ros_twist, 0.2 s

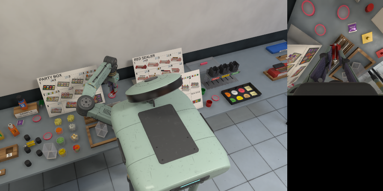R 680 76 950, -1 1 -100, -78 -63 0, 18. Base. Camera -494 277 2107, 65 -24 -72, -34 -94 0

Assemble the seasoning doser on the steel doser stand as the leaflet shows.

twist: {linear: {x: 0.000, y: 0.000, z: 0.000}, angular: {x: 0.00, y: 0.00, z: 0.00}}
gripper: {position: 0.016}
cmd_vel: {linear: {x: -0.018, y: -0.186}, angular: {z: 0.00}}
